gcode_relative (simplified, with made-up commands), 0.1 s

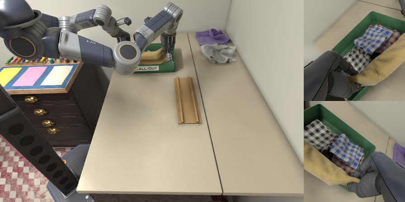R 624 -271 140, -16 -3 -99, 69 72 -13, 0, tips 16 36 125, 19 51 126, 4 49 126, -12 47 121, -27 49 109. L 501 -120 140, -5 -18 -98, -89 -44 13, 2, tips 12 -34 125, 23 -50 125, 3 -52 126, -12 -47 122, -28 -49 109. Base. Camera -23 -877 641, 47 54 -70, 71 -70 -7

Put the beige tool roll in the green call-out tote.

T1 G91 G1 X2.5 Y3.6 Z-1.7 A0.0 B0.3 C0.3 S0.0
T2 G91 G1 X1.9 Y1.3 Z-1.8 A0.2 B0.5 C0.2 S0.0
